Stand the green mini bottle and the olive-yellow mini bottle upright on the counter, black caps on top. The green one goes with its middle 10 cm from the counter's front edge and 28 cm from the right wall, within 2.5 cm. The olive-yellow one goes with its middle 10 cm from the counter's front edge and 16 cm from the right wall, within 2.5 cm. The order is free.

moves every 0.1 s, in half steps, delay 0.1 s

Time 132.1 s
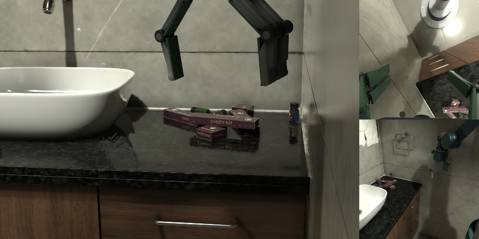C515 R513545474512599502420509560164e405372403

hold
R500502512502496500500
R502502533504490499500
R506504563504480499500
R506508594508470497500
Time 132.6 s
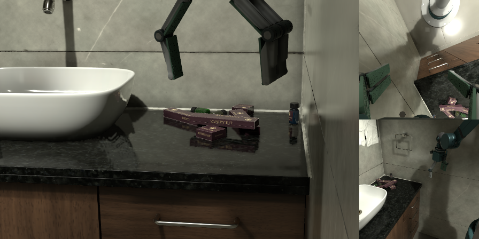C515 R513545479513599504417508555164e406373404

R507510612510466497500
R506508618513464496500
R510508622515462494500
R508508622517462494500
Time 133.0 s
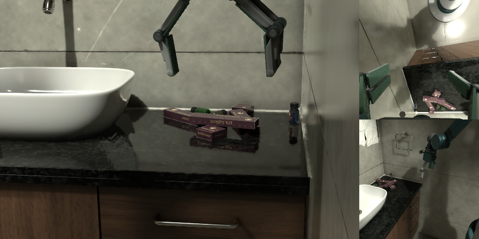C515 R515547504513598513406508532164e414374413

R508508622517462492500
R508508622515462490500
R508508622515464490500
R508510622518464488500
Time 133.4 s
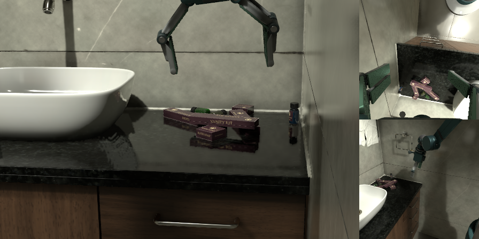C515 R516549531513596525401513504164e421378424

R508508620518464488500
R508508620516464486500
R510508622516464484500
R508508622516464484500
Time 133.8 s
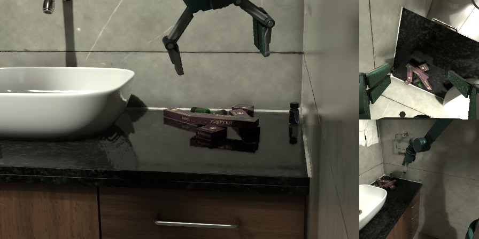C515 R518552558513592537405523479164e429383437

R508508622517466482500
R508508622515466482500
R508508620515468480500
R510508620517468480500
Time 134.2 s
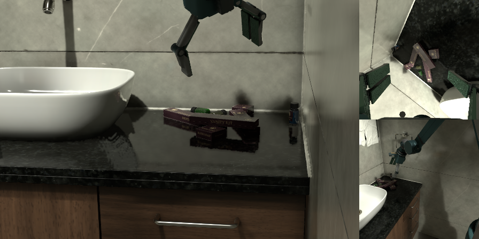C515 R520553585514586548418537457164e435390450

R508508608515472482500
R506506588512478484500
R502502561510484487500
R504502533507490493500
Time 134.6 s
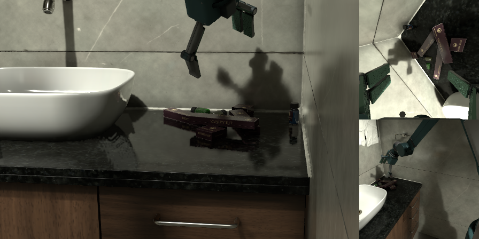C515 R521555607514581557433550445164e439398462

R502500514506496497500
hold
R500498500
hold
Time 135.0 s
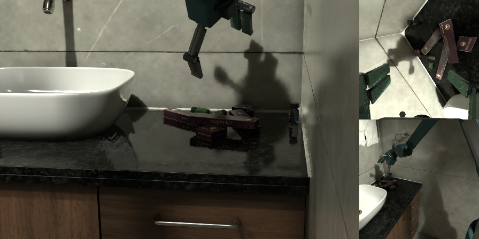C515 R521555610514579560436553445164e440399465

hold
R500502500
R500512500e500512500
R500528500e500528500
R500542500e502540502
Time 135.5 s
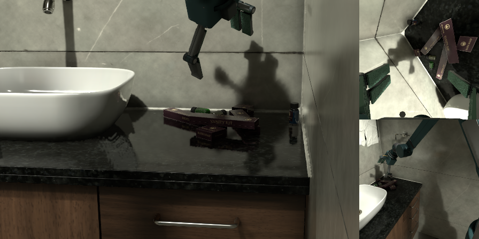C515 R521556610514579560436553445164e440400465

R500548500e504544503
R500548500e503544505
R500542500e500542500
R500528500e495536493
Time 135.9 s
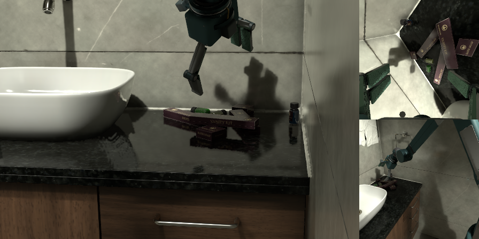C515 R521567610514579560436553445164e441410465

hold
hold
hold
hold
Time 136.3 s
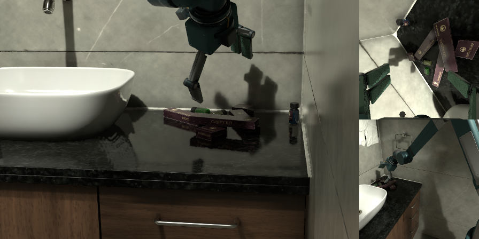C515 R521570610514579560436553445164e440414464

R500502500
R498498500498500502460
R492488499495498509460
R484474498489496521460
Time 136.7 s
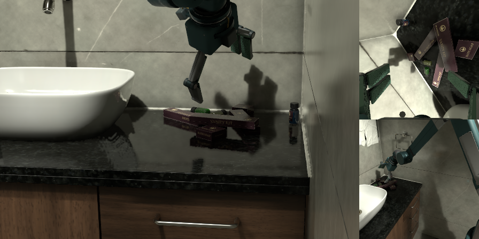C515 R521570610514579560435553445164e440414464

R474456497483494534500
R462444499477492547500
R458452514474490555460
R463478535477488553460
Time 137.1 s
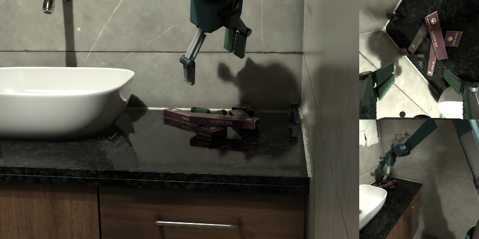C515 R515561609492587549428529437136e441414463

R478524558485492536460
R494562572494496517460
R500582575499498508460
R503580565501498504473
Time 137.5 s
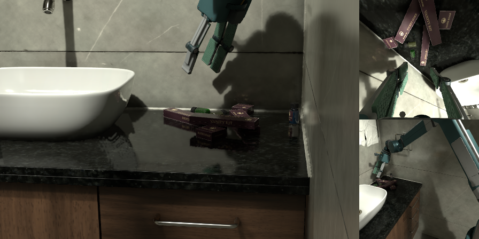C515 R510564620467587536427500432064e451428478

R504570543504500501500
R503556523
R501534506
R502520502
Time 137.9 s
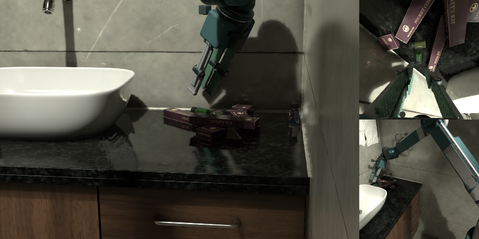C515 R510580630465586536428499431036e457441488

hold
R500502500
hold
hold
